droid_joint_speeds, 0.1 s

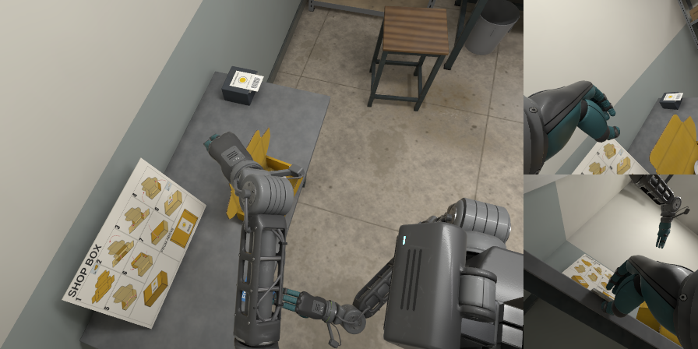R joints -3 18 -60 100 -106 -61 107, 427 7 807, 93 6 -37, 37 3 93, 24, tips 15 27 124, 21 67 125, 4 66 125, -12 67 122. L joints 104 0 -72 73 58 -63 43, 596 -203 1267, 36 -25 -90, -73 52 -44, 22, tips 15 -28 124, 21 -65 125, 4 -65 125, -12 -65 121. Torso joints 299. Base. Camera 338 132 1973, 22 -40 -89, -94 -34 -8

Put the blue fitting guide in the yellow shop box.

[0.10, -0.04, 0.05, -0.10, 0.06, 0.06, 0.04, 0.74, 0.000, 0.000, 0.000, 0.000, 0.000, 0.000, 0.000, 0.000, 0.000, 0.000, 0.000, 0.000, 0.00, 0.00, 0.00, 0.01, 0.00, 0.00, 0.01, 0.77, 0.000, 0.000, 0.000, 0.000, 0.000, 0.000, 0.000, 0.000, 0.000, 0.000, 0.000, 0.000, 0.000, 0.000, 0.000, 0.00]
